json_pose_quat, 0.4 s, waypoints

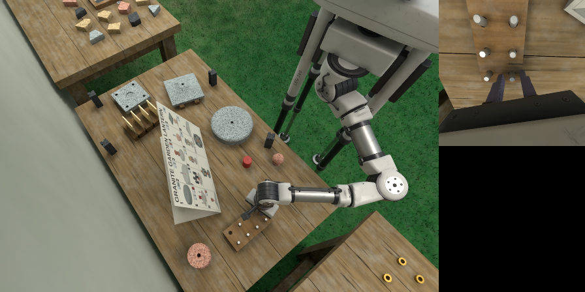R 658 23 45, 0 0 -100, 1 -100 0, 32. Base. Camera 937 48 1042, -36 -29 -89, -62 79 0
{"arm": {"position": [0.658, 0.023, 0.045], "rotation": [0.002, 1.000, 0.004, 0.000], "gripper": 0.032}, "base": [0.000, 0.000, 0.000]}

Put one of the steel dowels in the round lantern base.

{"arm": {"position": [0.658, 0.023, 0.046], "gripper": 0.000}}
